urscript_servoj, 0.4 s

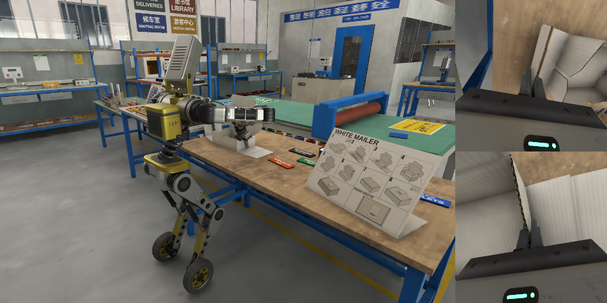R joints 85 37 -106 115 53 -72 90, 450 -115 19, 41 0 -91, -5 -100 -2, 3. L joints 96 54 -107 95 106 -68 34, 463 228 67, 0 -27 -96, -5 -96 27, 2. Torso joints 341. Base. Camera -742 -1173 576, 65 67 -35, 72 -70 -1
servoj([1.4829, 0.6418, -1.8419, 2.0006, 0.9302, -1.2595, 1.5753]) # right
rq_move(248) # right
servoj([1.6754, 0.9441, -1.8704, 1.6653, 1.8440, -1.1838, 0.5881]) # left
rq_move(249) # left
set_torso([0.341])
set_base([0.000, 0.000, 0.0000])

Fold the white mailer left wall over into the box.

servoj([1.4576, 0.6182, -1.8644, 1.9689, 0.9112, -1.2585, 1.5885]) # right
rq_move(255) # right
servoj([1.7171, 0.8994, -1.8600, 1.6839, 1.8322, -1.2298, 0.6665]) # left
rq_move(255) # left
set_torso([0.340])
set_base([0.000, 0.000, -0.0002])
